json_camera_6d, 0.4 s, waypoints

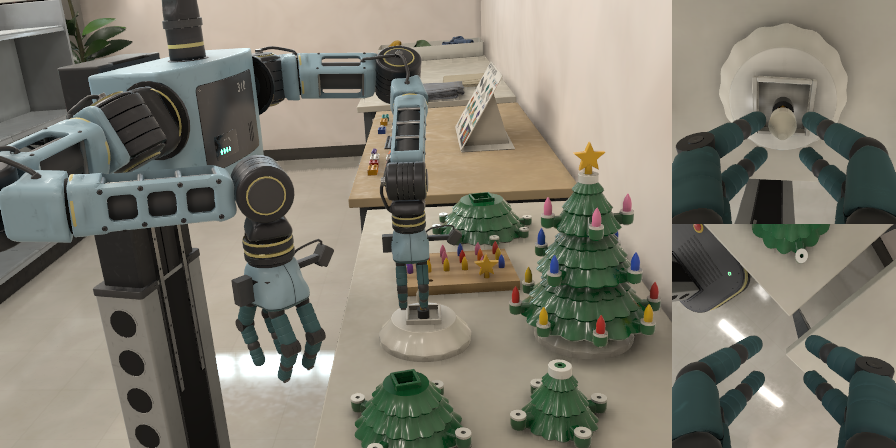R -66 166 857, 8 94 33, 66 20 -73, 36, tips 19 -26 131, 19 26 131, -19 26 131, -19 -26 131. L 141 133 1259, 9 94 34, -6 34 -94, 30, tips 18 23 131, 19 -23 131, -19 -23 131, -19 23 131. Base. Camera 1406, -9 -94 -33
{"right": {"position": [-0.066, 0.166, 0.857], "rotation": [0.751, -0.280, 0.598, 0.655, 0.200, -0.729], "gripper": 0.036, "thumb": [0.019, -0.026, 0.131], "index": [0.019, 0.026, 0.131], "middle": [-0.019, 0.026, 0.131], "ring": [-0.019, -0.026, 0.131]}, "left": {"position": [0.141, 0.133, 1.259], "rotation": [0.994, -0.059, -0.090, -0.064, 0.343, -0.937], "gripper": 0.030, "thumb": [0.018, 0.023, 0.131], "index": [0.019, -0.023, 0.131], "middle": [-0.019, -0.023, 0.131], "ring": [-0.019, 0.023, 0.131]}, "base": [0.000, 0.000, 0.000]}

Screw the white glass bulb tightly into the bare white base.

{"right": {"position": [-0.066, 0.166, 0.857], "rotation": [0.751, -0.280, 0.598, 0.655, 0.200, -0.729], "gripper": 0.036, "thumb": [0.019, -0.026, 0.131], "index": [0.019, 0.027, 0.131], "middle": [-0.019, 0.027, 0.131], "ring": [-0.019, -0.027, 0.131]}, "left": {"position": [0.149, 0.137, 1.244], "rotation": [0.556, -0.327, 0.764, 0.827, 0.119, -0.550], "gripper": 0.030, "thumb": [0.018, 0.023, 0.131], "index": [0.019, -0.023, 0.131], "middle": [-0.019, -0.023, 0.131], "ring": [-0.019, 0.022, 0.131]}, "base": [0.000, 0.000, 0.000]}
